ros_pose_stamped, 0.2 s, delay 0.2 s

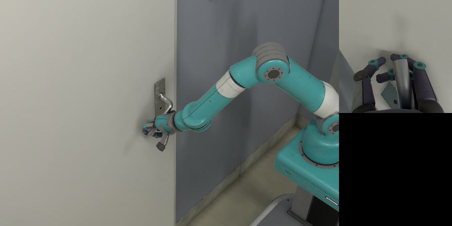R 395 -432 924, 18 -74 -65, 51 -50 70, 0, tips 0 -26 122, 10 -2 117, -10 -23 89. Camera 1208 441 2224, -50 -48 -72, -69 73 0
pose: {position: {x: 0.3950, y: -0.4324, z: 0.9244}, orientation: {x: 0.865, y: 0.278, z: -0.030, w: 0.416}}
gripper: {position: 0.0000}
thumb: {thumb_x: 0.0000, thumb_y: -0.0256, thumb_z: 0.1219}
index: {index_x: 0.0097, index_y: -0.0022, index_z: 0.1168}
middle: {middle_x: -0.0097, middle_y: -0.0231, middle_z: 0.0885}

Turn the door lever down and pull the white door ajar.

pose: {position: {x: 0.4156, y: -0.3840, z: 0.9368}, orientation: {x: 0.899, y: 0.165, z: 0.046, w: 0.403}}
gripper: {position: 0.0001}
thumb: {thumb_x: 0.0000, thumb_y: -0.0255, thumb_z: 0.1220}
index: {index_x: 0.0097, index_y: -0.0023, index_z: 0.1168}
middle: {middle_x: -0.0097, middle_y: -0.0239, middle_z: 0.0874}
